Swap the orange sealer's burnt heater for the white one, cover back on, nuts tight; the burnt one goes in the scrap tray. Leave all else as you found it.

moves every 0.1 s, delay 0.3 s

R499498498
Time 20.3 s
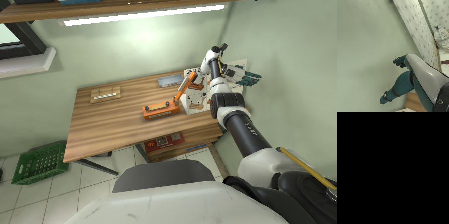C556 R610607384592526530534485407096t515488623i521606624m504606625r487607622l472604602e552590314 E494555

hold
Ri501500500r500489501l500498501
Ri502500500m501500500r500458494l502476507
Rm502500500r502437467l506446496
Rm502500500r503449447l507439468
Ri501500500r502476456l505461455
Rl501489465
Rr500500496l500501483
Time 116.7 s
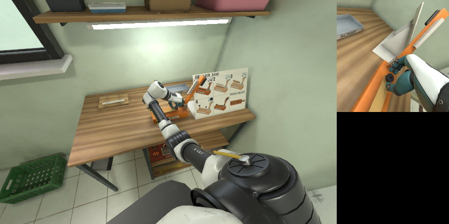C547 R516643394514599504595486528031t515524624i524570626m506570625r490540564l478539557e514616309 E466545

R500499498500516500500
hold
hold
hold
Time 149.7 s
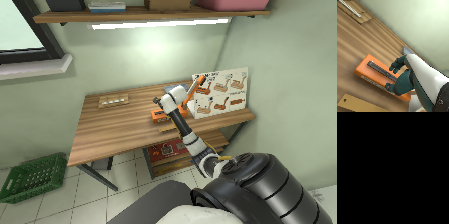C547 R501638385499600503471497596035t515522625i524572626m506572625r490540566l478539559e541628298 E466545

hold
R500506498t500504500i500496500m500496500
R500513498t501505499i500497499m500498499r500500499
R500519498t500503500i500497500m500496500r500501500
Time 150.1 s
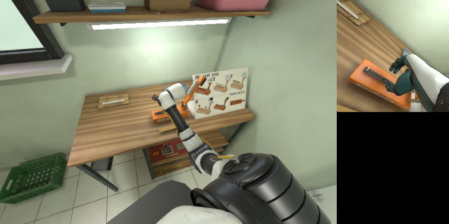C547 R499638390499600504471496596035t515522625i524572626m506572625r490540566l478539559e538626300 E466545

R500520498t500504499i500498500m500499500r500500499
R500517499t500500501i500499500m500498500r500500501
R500511499t500499500m500499500
R500505499
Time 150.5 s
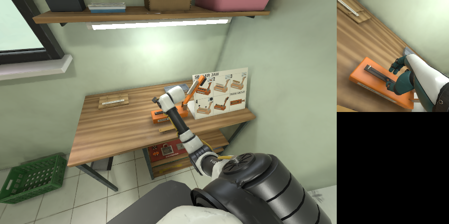C547 R499643389499600504471496596028t515526624i524569625m506569625r490540566l478539559e539628298 E466545

hold
hold
Rt500505500i500496500m500496500r500500499
hold
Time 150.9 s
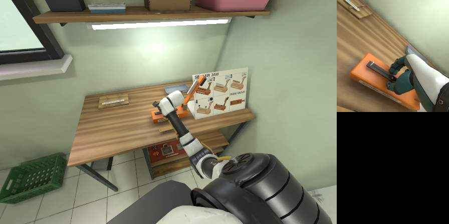C547 R500649389499600504471496596027t515526624i524568625m506568625r490540567l478539559e539629296 E466545

Ri500496500m500495500
Rt500505500i500496500m500496500
Rt500502500i499500500m500499500
Rt501507498i499498499m500498499r500500498l501500499
Rt501510497i499497499m500496498r500500497l501500497
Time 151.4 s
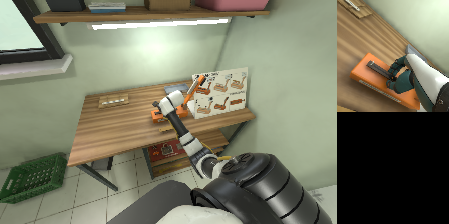C547 R500649390499600504471496596019t515530624i524564625m506564625r490540566l478539559e539629296 E466545

Rt501509497i500496499r500500497
Ri500496499m500495498r500500497
Rt500507498r500500497l501500498
Ri499496499r500500497l501500498
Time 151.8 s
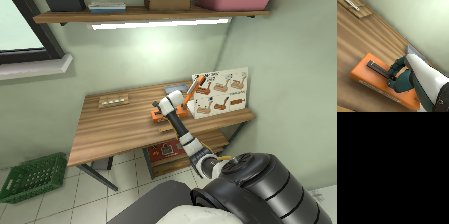C547 R500649390499600504471496596015t515533624i523563625m506562625r490540564l479540558e539629296 E466545

Rr500500497l500500498
R499496498r500500497l500500498
R500492498
R500488499r500501498l500501498
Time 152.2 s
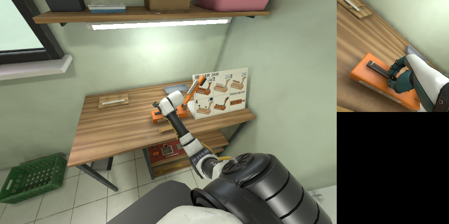C547 R500649390499600504471496596014t515533624i524562625m507562625r490540561l479540555e539629296 E466545

R500486499
R499485499
R499480499r499501499l500501499
R499475501
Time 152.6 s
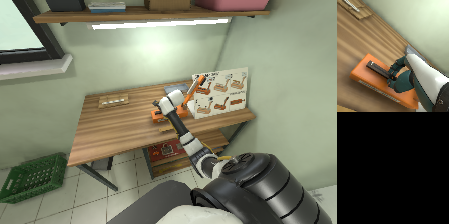C547 R500647389499600504471496596014t515533624i523562625m507562625r491540558l479540553e539628297 E466545

R498474505
R497477508r500502499
R498485506
hold
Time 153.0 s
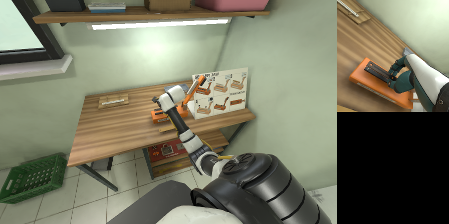C547 R499640390499600504471496596014t515533624i523562625m507562625r490541557l478541551e538627299 E466545

hold
hold
hold
B501500501
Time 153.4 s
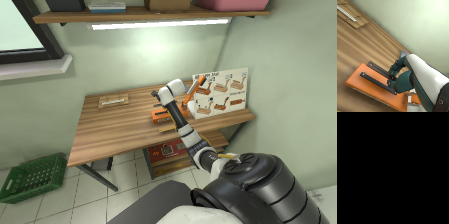C547 R499634392499600504471496596014t515533624i523562625m507562625r490543556l478541551e536624303 E466545

B506499509
R499498499 B515499524
B526498542
B535498556
B541498566
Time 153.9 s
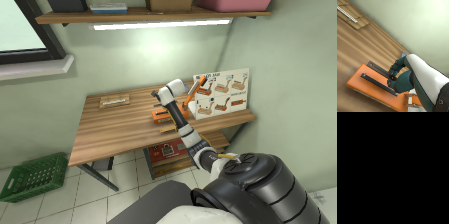C547 R498634393499600504471495595014t515533624i523562625m507562625r490543556l478541551e537625304 E466545

B544498570
B544498570
B539498562
B531498550
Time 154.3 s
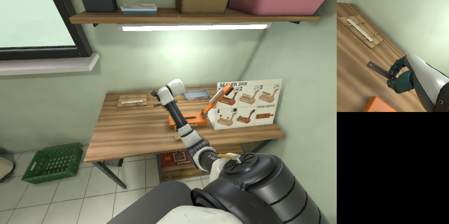C547 R498634392499600504471496596014t515533624i523562625m507562625r490543556l478541551e539624300 E466545

B522498536
B511499518
hold
hold
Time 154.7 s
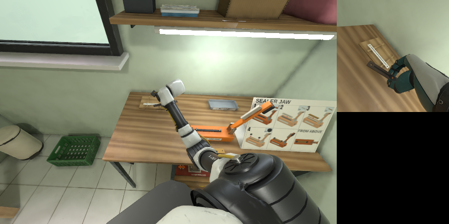C547 R499634391499600504471496596014t515533624i523562625m507562625r490543556l478541551e539624300 E466545

hold
hold
hold
hold
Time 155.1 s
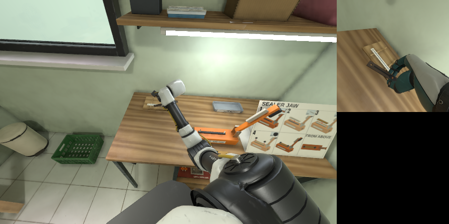C547 R499634392499600504471496596014t515533624i523562625m507562625r490543556l478541551e537625303 E466545

hold
hold
hold
hold
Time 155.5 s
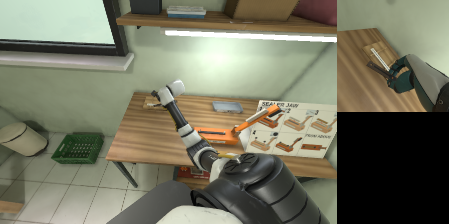C547 R499634392499600504471496596014t515533624i523562625m507562625r490543556l478541551e536624303 E466545

R509499501500502500500
R520500504500505500500
R534501508500508499500
R545502511500510499500
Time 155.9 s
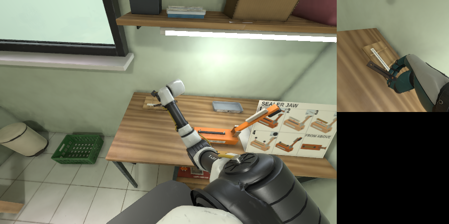C547 R499634392499600504471496596014t515533624i523562625m507562625r490543556l478541551e536624303 E466545

R554502513501512499500
R560503514501513498500
R562503514500514498500
R562503515500514498500
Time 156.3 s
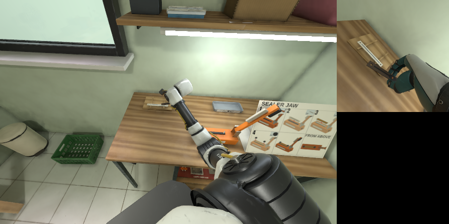C547 R514636396500600504482496598014t515533624i523562625m507562625r490543556l478541551e548622305 E466545

R562503515501514498500
R562503515501514498500
R562504513500514499500
R562504512500514499500
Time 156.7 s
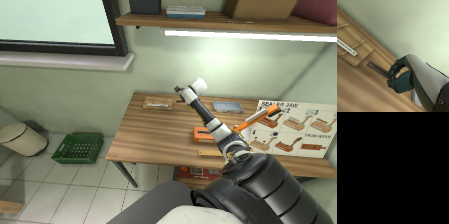C547 R539638403503600504502496600014t515533624i523562625m507562625r490543556l478541551e567615306 E466545

R562505510500510498500
R563506509501506498500
R564507507501503499500
R563508505500503499500
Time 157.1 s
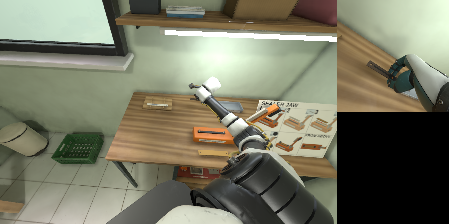C547 R565640409505600503521496598014t515533624i523562625m507562625r490543556l478541551e581604306 E466545

R557507504
R552507503500502499500
R540504502
R527503501501501499500
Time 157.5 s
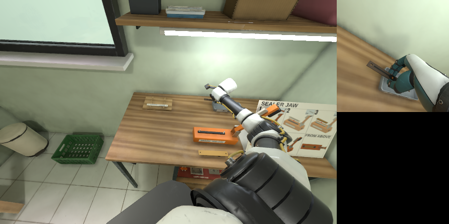C547 R590644412507600502526496597014t515533624i523562625m507562625r490543556l478541551e590595306 E466545

R514500500501501499500
Rt500506499i500495499m499496499
hold
hold
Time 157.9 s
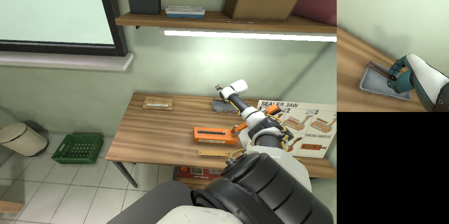C547 R606647414507600503527496596014t515533624i523562625m507562625r490543556l478541551e590592307 E466545

Rt501509498m500496499
hold
hold
R498497497
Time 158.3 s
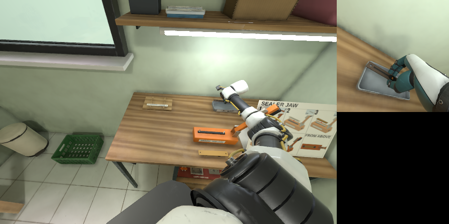C547 R606647414508600503527495596014t515532624i524561625m506561625r490543556l478541551e590592307 E466545

hold
R499497498
hold
hold
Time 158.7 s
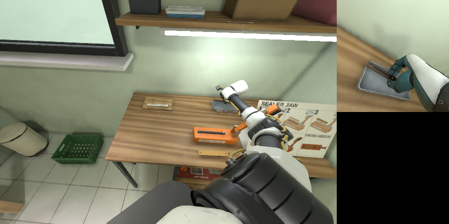C547 R606647413508600503527495596014t515532624i524561625m506561625r490543556l478541551e590592307 E466545

R504503498
R508508497
R511516497
R511521498
